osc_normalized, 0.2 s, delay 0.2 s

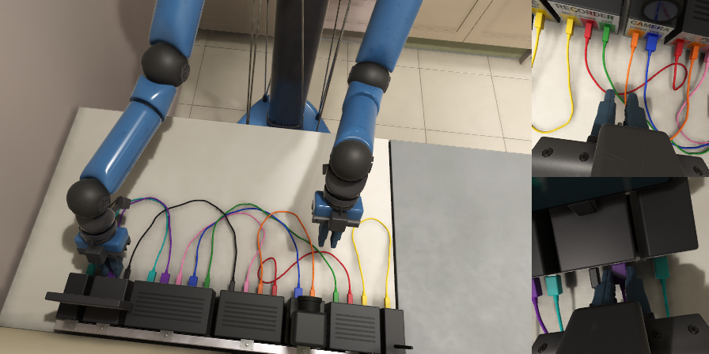R 744 -374 39, 44 0 -90, 1 -100 0, 18. L 638 106 116, 43 0 -90, 1 -100 0, 16. Base. Camera 848 -34 888, -41 -1 -91, -11 99 3

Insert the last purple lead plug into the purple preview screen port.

[0.000, 0.000, 0.000, 0.000, 0.000, 0.000, 0.31, 0.000, 0.000, 0.000, 0.000, 0.000, 0.000, 0.66, 0.000, 0.000, 0.000]
